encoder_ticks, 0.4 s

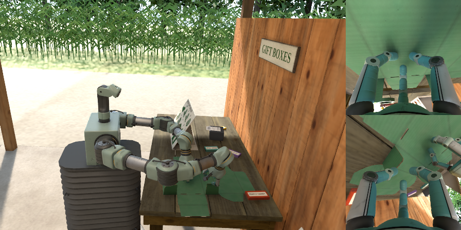R joints 94 44 -87 63 149 -104 -42, 599 -273 99, 1 49 -87, -9 87 48, 30, tips 0 -23 146, 20 12 147, -20 11 146. L joints 86 -2 -85 80 -125 95 77, 493 -156 21, 6 -25 -97, 91 40 -4, 29, tips 0 23 146, 19 -11 146, -19 -12 146. Torso joints 251. Base. Camera 168 -1367 904, 17 92 -36, 99 -16 5
3117,2547,1059,2767,3749,867,1565,30,0,-23,146,20,12,147,-20,11,146,3026,2027,1080,2957,625,3129,2925,29,0,23,146,19,-11,146,-19,-12,146,251,0,0,2048

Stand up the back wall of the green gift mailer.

3112,2510,1090,2829,3613,722,1281,30,0,-22,146,20,12,147,-20,11,146,3018,2028,1076,2959,620,3123,2928,44,0,23,147,39,-19,152,-20,-12,147,251,0,0,2048
